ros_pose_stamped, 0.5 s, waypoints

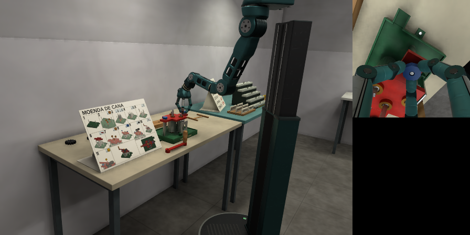R 366 -371 146, 1 0 -100, -78 63 -1, 22, tips 0 -19 151, 18 10 151, -16 9 151. Base. Camera 508 1331 576, -5 -96 -27, -100 4 4
pose: {position: {x: 0.3665, y: -0.3710, z: 0.1459}, orientation: {x: -0.432, y: 0.902, z: -0.001, w: 0.004}}
gripper: {position: 0.0224}
thumb: {thumb_x: 0.0000, thumb_y: -0.0189, thumb_z: 0.1511}
index: {index_x: 0.0180, index_y: 0.0104, index_z: 0.1514}
middle: {middle_x: -0.0164, middle_y: 0.0095, middle_z: 0.1511}
base: {forward: 0.0000, left: 0.0000, turn_left: 0.000}

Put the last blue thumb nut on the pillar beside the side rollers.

pose: {position: {x: 0.3662, y: -0.3699, z: 0.1478}, orientation: {x: -0.464, y: 0.886, z: -0.001, w: 0.000}}
gripper: {position: 0.0266}
thumb: {thumb_x: 0.0000, thumb_y: -0.0214, thumb_z: 0.1509}
index: {index_x: 0.0201, index_y: 0.0120, index_z: 0.1512}
middle: {middle_x: -0.0183, middle_y: 0.0110, middle_z: 0.1508}
